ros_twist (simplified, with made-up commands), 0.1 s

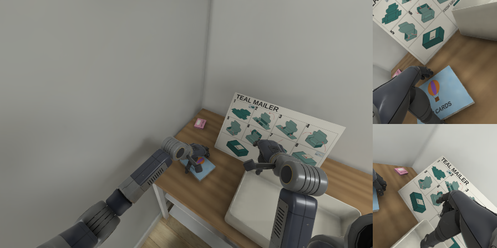R 417 -308 163, 27 -6 -96, 94 -22 27, 65, tips 15 -8 124, 15 101 125, 6 44 75, -10 40 66, -21 39 59. L 503 -102 20, 1 -2 -100, -58 82 -3, 96, tips 15 21 117, 21 -113 120, 4 -114 121, -12 -115 117, -29 -111 97. Base. Camera 115 -9 658, 72 -7 -69, -10 -99 0

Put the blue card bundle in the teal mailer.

right_twist: {linear: {x: 0.000, y: 0.000, z: 0.000}, angular: {x: 0.00, y: 0.00, z: 0.00}}
right_gripper: {position: 0.065}
right_thumb: {thumb_x: 0.000, thumb_y: 0.000, thumb_z: 0.000}
right_index: {index_x: 0.000, index_y: 0.000, index_z: 0.000}
right_middle: {middle_x: 0.000, middle_y: 0.000, middle_z: 0.000}
right_ring: {ring_x: 0.000, ring_y: 0.000, ring_z: 0.000}
right_little: {little_x: 0.000, little_y: 0.000, little_z: 0.000}
left_twist: {linear: {x: 0.000, y: 0.000, z: 0.000}, angular: {x: 0.00, y: 0.00, z: 0.00}}
left_gripper: {position: 0.096}
left_thumb: {thumb_x: 0.001, thumb_y: 0.095, thumb_z: -0.038}
left_index: {index_x: 0.000, index_y: -0.052, index_z: -0.030}
left_middle: {middle_x: -0.010, middle_y: -0.034, middle_z: -0.008}
left_ring: {ring_x: 0.000, ring_y: 0.000, ring_z: 0.000}
left_little: {little_x: 0.000, little_y: 0.000, little_z: 0.000}
cmd_vel: {linear: {x: 0.000, y: 0.000}, angular: {z: 0.00}}
